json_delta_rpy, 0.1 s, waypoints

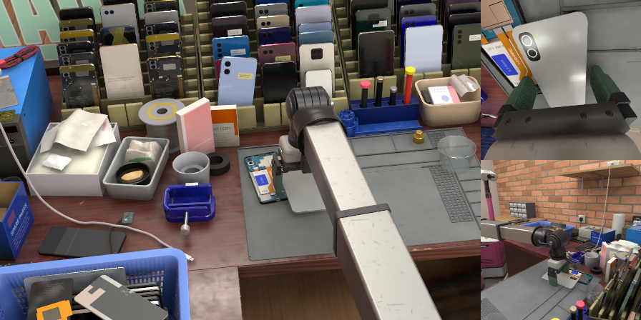R 558 797 20, -5 6 -100, 79 -61 -8, 94. Camera -433 4 1052, 57 55 -61, 66 -75 -7

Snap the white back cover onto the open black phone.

{"arm": {"position": {"x": -0.3, "y": 0.1, "z": 0.0}, "rotation": {"roll": -0.1, "pitch": 0.0, "yaw": 0.1}, "grip": 0.73}}
